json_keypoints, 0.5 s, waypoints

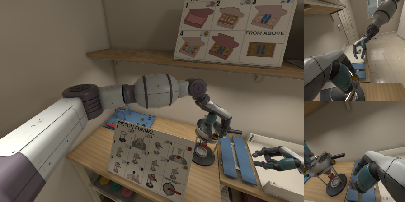R 518 -446 175, 27 71 -65, 93 -36 0, 10, tips 21 37 153, 23 80 154, 8 54 93. L 566 -251 266, -26 -5 -96, -12 99 -2, 14, tips 22 -34 153, 23 -82 155, 9 -54 91. Base. Camera 140 10 695, 85 9 -52, 10 -99 0
{"right": {"points": [485.1, -531.0, 252.8, 503.8, -440.1, 175.3, 531.8, -450.9, 175.2], "thumb": [21.0, 36.7, 153.2], "index": [23.2, 79.7, 154.5], "middle": [8.1, 54.4, 92.8]}, "left": {"points": [597.4, -245.1, 381.9, 564.1, -233.9, 266.0, 568.2, -267.5, 266.5], "thumb": [21.6, -33.9, 153.1], "index": [23.1, -82.0, 154.7], "middle": [8.6, -54.3, 91.2]}, "base": [0.0, 0.0, 0.000]}

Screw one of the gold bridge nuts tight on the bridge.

{"right": {"points": [484.7, -531.3, 252.4, 503.3, -440.4, 174.8, 531.4, -451.2, 174.6], "thumb": [21.0, 36.4, 153.2], "index": [23.0, 79.5, 154.4], "middle": [8.0, 54.5, 93.0]}, "left": {"points": [593.9, -235.1, 382.2, 559.5, -234.6, 266.0, 573.0, -265.0, 266.6], "thumb": [21.6, -34.3, 153.1], "index": [22.5, -81.8, 154.6], "middle": [8.7, -54.3, 92.3]}, "base": [0.0, -0.1, 0.000]}
